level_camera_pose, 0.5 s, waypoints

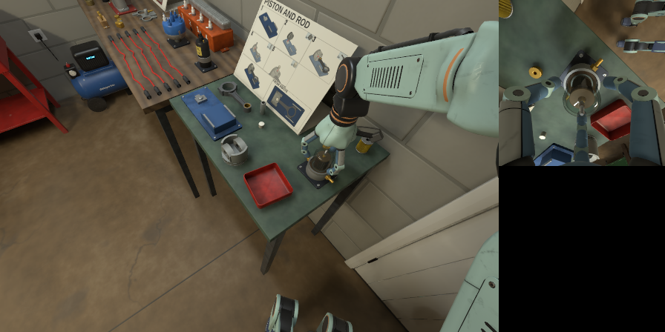R 209 503 366, 0 100 0, -73 0 -68, 72, tips 0 -44 147, 38 22 146, -38 22 146. Base. Camera 580, 0 83 56, 100 0 0
R552626342500600500427500432072t500500500i500500500m500500500 B500500500

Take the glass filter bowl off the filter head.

R552626342500600500427500432059t500508500i494496500m506496500
